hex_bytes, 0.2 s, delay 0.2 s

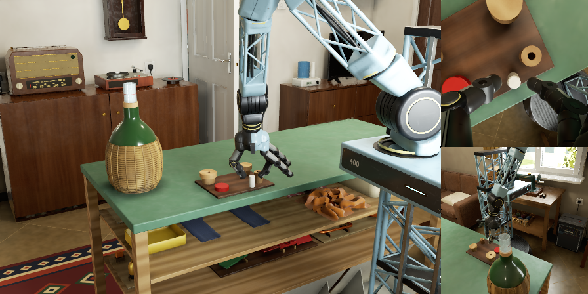R 105 553 1479, 4 96 27, 100 -4 -1, 38, tips 0 -32 176, 30 125 157, 0 29 178, -30 124 157. Base. Camera 612, 0 30 95, 100 1 0

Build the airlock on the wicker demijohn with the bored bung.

7FB7F9805800800800BF9800800800800800800800800800800800800800800800
